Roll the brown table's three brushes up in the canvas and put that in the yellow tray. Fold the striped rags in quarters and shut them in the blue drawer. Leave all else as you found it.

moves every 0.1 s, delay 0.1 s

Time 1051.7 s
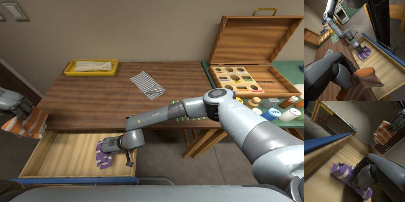C552 R448662293477597502403477507000t516534624i524550625m506551625r487549621e558578308 L375598309483598500402483500000t516465624i524449624m506450625r487452621e382515236 E500552

R510506500499500498500
R510506500499500498500
R508505500
R505504500500500499500
R503503500
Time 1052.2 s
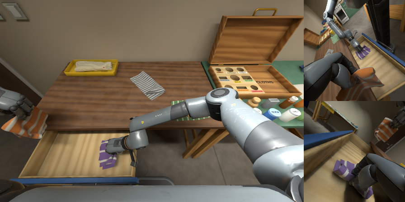C552 R452665293479598501402479507000t516534624i524550625m506551625r487549621e559578308 L375598309483598500402483500000t516465624i524449624m506450625r487452621e382515236 E500552

hold
hold
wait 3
R502500500t504529488i499485493m500493495r500501500
R504500500t502513495i500499498m500504498r499510501
R505500500t501495499i501514501m500512499r498522502
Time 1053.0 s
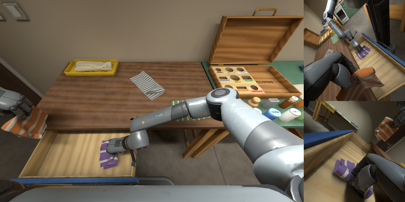C552 R454665293479598501402479507002t516535623i524553625m506555624r487555622e560578308 L375598309483598500402483500000t516465624i524449624m506450625r487452621e382515236 E500552

R505499500500500499500t501487500i502520500m500515500r499516500
R505498500t500483501i502520500m500514500r499508498
R505497500500500499500t500490500i501511499m500510500r499506498
R505497500500500498500t500497500
R504498500500500498500
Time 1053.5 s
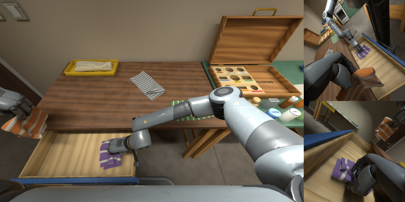C552 R456664293482598501402482507035t517521623i526573624m506572624r485571621e562576309 L375598309483598500402483500000t516465624i524449624m506450625r487452621e382515236 E500552

R504497500500500498500i500499500
R504496500500500497500
R503496500
R502495499
R503491500
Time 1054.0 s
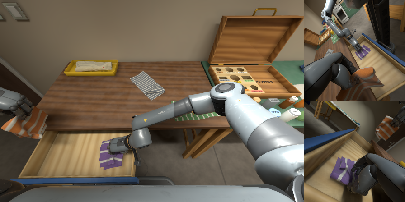C552 R458662293485599501401485507035t517521623i526572624m506572624r485572621e562573310 L375598309483598500402483500000t516465624i524449624m506450625r487452621e382515236 E500552

R504486500
R504481500
R504477500
R503475501
R503475502
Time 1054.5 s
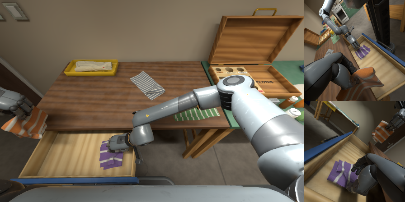C552 R460652293485599501401485507035t517521623i526572624m506572624r485572621e566565312 L375598309483598500402483500000t516465624i524449624m506450625r487452621e382515236 E500552

R503475503
R502474503e497469505
R502475503e497466505
R504477503e500472502
R506479504e505476501
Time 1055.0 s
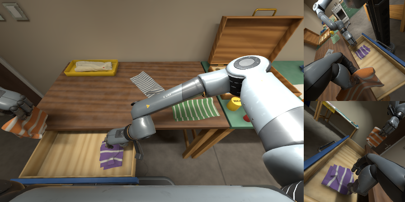C552 R462638295485599501401485507035t517521623i526572624m506572624r485572621e566551314 L375598309483598500402483500000t516465624i524449624m506450625r487452621e382515236 E500552

R509479505
R512479505
R514480505e505464496 L501500500
R516481506e501456494
R517482506e497451491
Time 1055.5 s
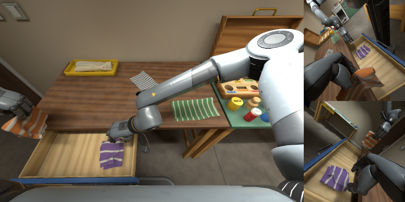C552 R468626298484599501402484507035t517521623i526572624m506572624r485572621e570533312 L375598309483598500402483499000t516465624i524449624m506450625r487452621e382515236 E500552

R519482507e494449487
R520484507
R517487506500499499500
R513492504 L500499500
R506496502
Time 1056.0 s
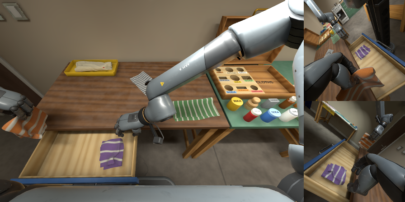C552 R477619301484599501401484506035t517521623i526572624m506572624r485572621e567511305 L375598309483598500402483500000t516465624i524449624m506450625r487452621e382515236 E500552

R501499500
hold
hold
hold
hold
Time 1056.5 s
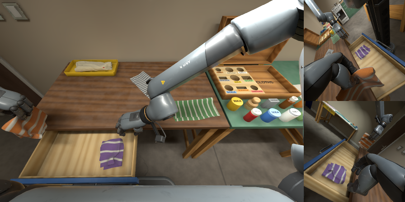C552 R478618301484599501401484506035t517521623i526572624m506572624r485572621e566510304 L375598309483598500402483500000t516465624i524449624m506450625r487452621e382515236 E500552

hold
hold
hold
hold
L504501493
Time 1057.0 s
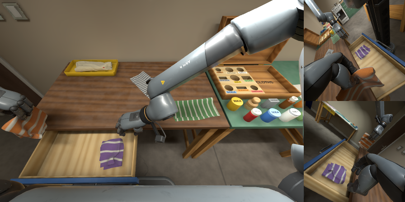C552 R478618301485599501401485506035t517521623i526572624m506572624r485572621e566510304 L375598308483598500402483499000t516465624i524449624m506450625r487452621e382515236 E500552

L509502487500500501500
R501500500 L513505482500500502500
L516507479
L516509481500500502500
L515512485
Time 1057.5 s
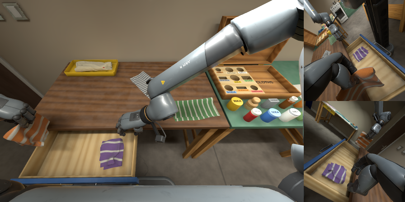C552 R478619302485599501401484506035t517521623i526572624m506572624r485572621e566510304 L382602300480598500402480499000t516465624i524449624m506450625r487452621e387508231 E500552

L514515488500501501500e503499494
L514518491500501501500
L514521493500500502500
L513525494
L511526496500500501500
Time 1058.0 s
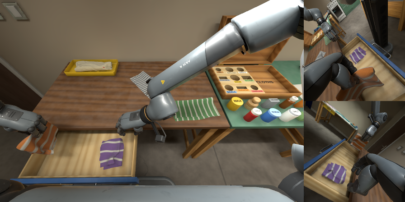C552 R478618302485599501401485506035t517521623i526572624m506572624r485572621e566509304 L389612295477597500403477500000t516465624i524449624m506450625r487452621e387508231 E500552

L510526497500500501500
L508526498500500502500
L506526499
L505526500
L504525500500500501500
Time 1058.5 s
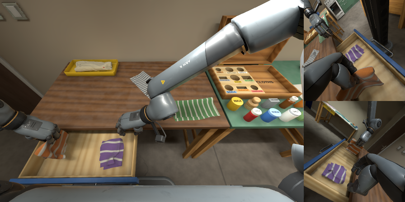C552 R478618301485599501401484506035t517521623i526572624m506572624r485572621e566509304 L393627294475597500403475500000t516465624i524449624m506450625r487452621e382514235 E500552

L503520500
L502513500
L501507500
hold
hold
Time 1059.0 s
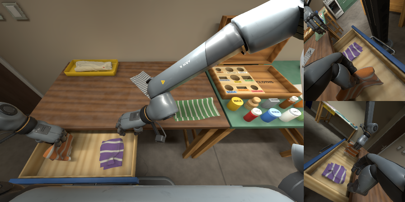C552 R478618301485599501401484506035t517521623i526572624m506572624r485572621e566509304 L394633294474597500403474500000t516465624i524449624m506450625r487452621e380519238 E500552

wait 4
L500503500500500501500
L501507500500500502500
L501511500500500503500
L501512500500500503500
L502512499500500504500
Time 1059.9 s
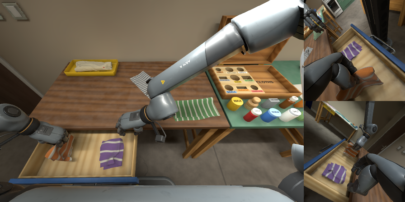C552 R478618301485599501401484506035t517521623i526572624m506572624r485572621e566509304 L394637294471596500404471500000t516465624i524449624m506450625r487452621e379521239 E500552

L503511499500500504500
L506510500500500503500
L508509500500499503500
L511508499500499503500
L513507498500500503500
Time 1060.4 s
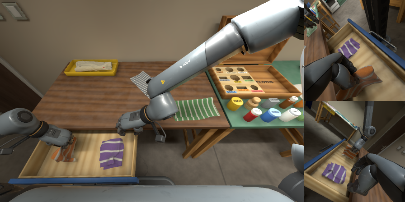C552 R478618301485599501401484506035t517521623i526572624m506572624r485572621e566509304 L397642293465594500406465499000t516465624i524449624m506450625r487452621e377525241 E500552

L513506499
L513505499500500501500
L513504499500500501500
L513504499
L513504499500500501500
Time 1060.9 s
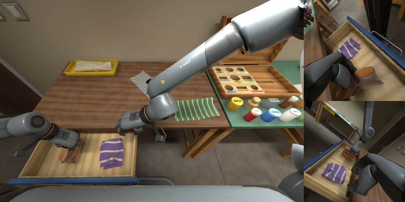C552 R478618301485599501401484506035t517521623i526572624m506572624r485572621e566509304 L404646293462592500408462500000t516465624i524449624m506450625r487452621e376529243 E500552

L513504499
L513505499
L512505499
L512505499
L513505499
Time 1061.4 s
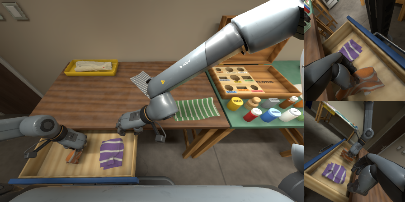C552 R478618301485599501401484506035t517521623i526572624m506572624r485572621e566509304 L410648292461592500408461500000t516465624i524449624m506450626r487452621e375534245 E500552

L512505499
L512505499
L509504499
L506503499
L503501499
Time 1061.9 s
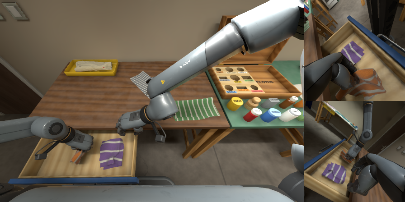C552 R478618301485599501401484506035t517521623i526572624m506572624r485572621e566509304 L416651292461592500408461500000t516465624i524449624m506450626r487452621e374538246 E500552

hold
hold
hold
L500500500
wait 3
L503501500
L506503500
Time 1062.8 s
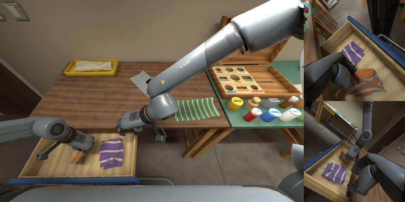C552 R478618301485599501401484506035t517521623i526572624m506572624r485572621e566509304 L417651291461592500408461500000t516465624i524449624m506450626r487452621e374538246 E500552

L508505500
L509506500
L510506500500500499500
L510506500
L511506499
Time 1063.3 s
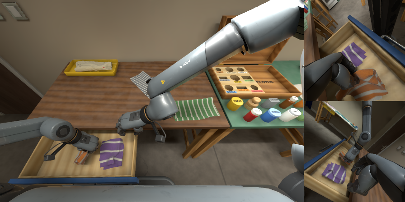C552 R478618301485599501401484506035t517521623i526572624m506572624r485572621e566509304 L422655291462592500408462500000t516465624i524449624m506450626r487452621e373544248 E500552

L510506499
L511506500500500499500
L510506500
L510506500
L510506500
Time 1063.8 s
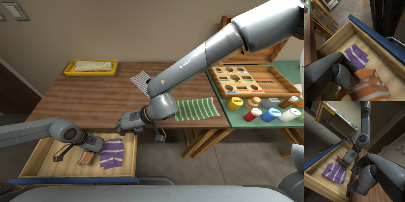C552 R478618301485599501401484506035t517521623i526572624m506572624r485572621e566509304 L428658291462593500407462500000t516465624i524449624m506449626r487452621e373550251 E500552

L511507500
L510506500
L508505500
L506503500
hold
